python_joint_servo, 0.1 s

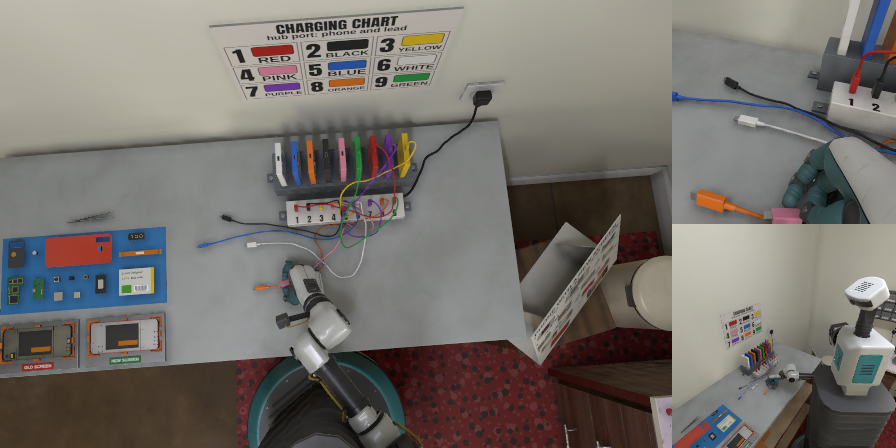R joints -13 3 104 0 -43 48, 425 -230 817, 31 41 -86, 81 -58 2, 6, tips 18 32 106, 18 62 108, 6 44 74, -10 39 68, -21 39 60. Torso joints 430. Base. Camera 283 -297 2091, 14 -10 -99, -63 -78 -1
arm.servo_j([-0.219, 0.052, 1.809, 0.002, -0.755, 0.836])
arm.gripper.move(0.006)
arm.move_thumb(0.018, 0.032, 0.106)
arm.move_index(0.018, 0.062, 0.108)
arm.move_middle(0.006, 0.044, 0.074)
arm.move_ring(-0.010, 0.039, 0.068)
arm.move_little(-0.021, 0.039, 0.060)
torso.move(0.430)
base.move(0.000, 0.000, 0.000)

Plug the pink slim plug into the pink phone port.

arm.servo_j([-0.219, 0.053, 1.806, 0.006, -0.752, 0.835])
arm.gripper.move(0.007)
arm.move_thumb(0.017, 0.031, 0.106)
arm.move_index(0.018, 0.061, 0.108)
arm.move_ring(-0.010, 0.040, 0.069)
arm.move_little(-0.021, 0.040, 0.059)
